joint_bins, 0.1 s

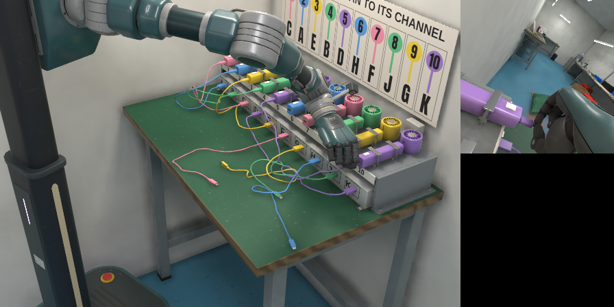R joints 83 74 -123 83 -129 88 -34, 370 -625 114, -6 -29 -96, -48 -83 28, 0, tips 15 40 107, 19 53 109, 7 46 62, -10 43 56, -22 42 51. Torso joints 796. Base. Camera -665 -1125 892, 64 54 -55, 65 -76 0

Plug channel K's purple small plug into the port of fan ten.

127 131 127 134 120 126 137 2 128 128 128 128 128 128 128 128 128 128 128 128 128 128 128 128 128 128 128
